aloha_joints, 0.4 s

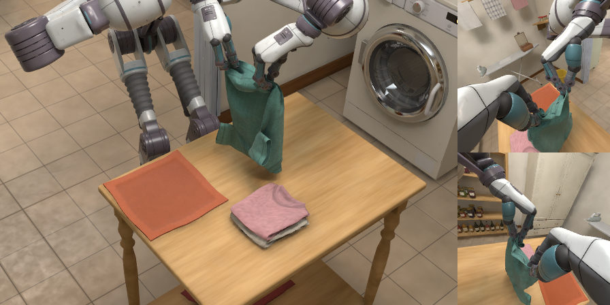R joints 139 44 -70 124 -107 101 -74, 663 -69 1132, 15 31 -94, 91 -41 1, 0, tips 20 52 153, 30 63 155, 4 59 153. L joints 128 21 -57 72 110 -96 -26, 774 -29 1137, -18 -1 -98, -3 100 0, 0, tips 22 -47 154, 30 -65 156, 4 -59 153. Torso joints 281. Base. Camera 1913 -742 2073, -66 36 -66, 45 89 3
[2.228, 0.358, -0.993, 1.255, 1.917, -1.671, -0.455, 0.00, 0.022, -0.047, 0.154, 0.030, -0.065, 0.156, 0.004, -0.059, 0.153, 2.426, 0.765, -1.219, 2.166, -1.876, 1.759, -1.291, 0.00, 0.020, 0.052, 0.153, 0.030, 0.063, 0.155, 0.004, 0.059, 0.153, 0.281, 0.000, 0.000, 0.000]

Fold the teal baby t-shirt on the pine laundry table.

[2.162, 0.415, -0.964, 1.324, 1.922, -1.636, -0.470, 0.00, 0.027, -0.089, 0.135, 0.028, -0.035, 0.142, 0.007, -0.049, 0.147, 2.414, 0.715, -1.260, 2.194, -1.915, 1.787, -1.185, 0.00, 0.026, 0.090, 0.134, 0.028, 0.036, 0.141, 0.007, 0.049, 0.148, 0.281, 0.000, 0.000, 0.000]
